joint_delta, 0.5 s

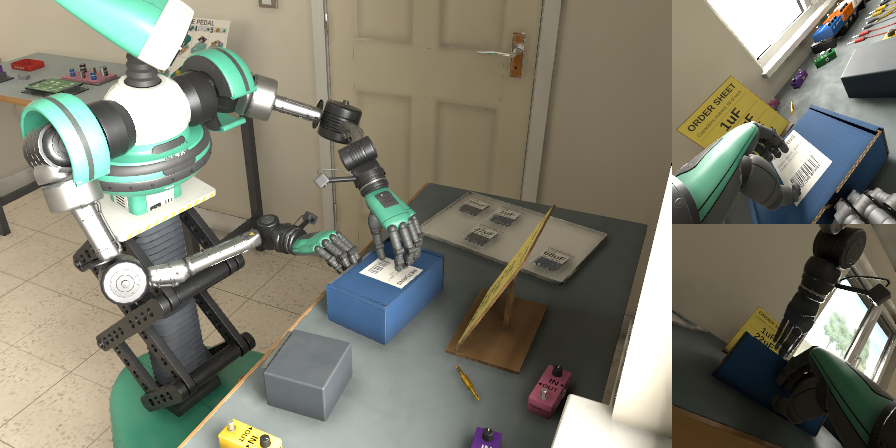R joints 30 3 -66 92 -67 -66 82, 526 107 843, 81 2 -59, 59 1 81, 16, tips 15 32 125, 21 62 125, 4 62 125, -12 63 122, -27 65 109. L joints 69 43 -60 100 46 -62 34, 616 115 902, 14 -5 -99, -94 32 -15, 47, tips 15 -16 124, 21 -77 125, 4 -77 125, -12 -78 121, -27 -80 109. Torso joints 213. Base. Camera 1227 -772 1598, -56 66 -49, 78 63 -4

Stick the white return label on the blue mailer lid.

R498504501510502499494501t500500500i500500500m499500500r500500500l500500500 L499504501507500496503514t501513500i500498500m500498500r500498500l500498500 B500500500
